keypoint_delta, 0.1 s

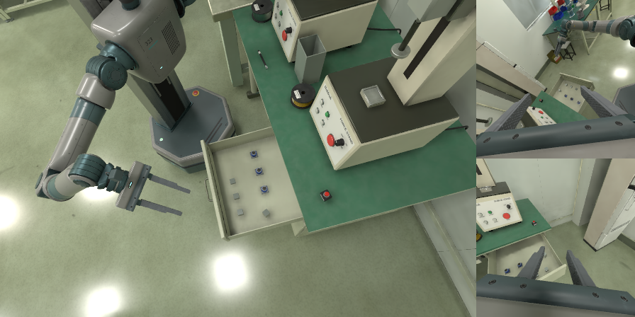R -253 738 173, 78 59 -20, -34 13 -93, 56. L -5 478 740, -19 57 -80, -78 41 48, 128. Camera 1721, -10 92 38, 99 11 0

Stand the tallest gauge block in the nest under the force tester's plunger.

R534550521499503487490502490 L500500500500500501500500501
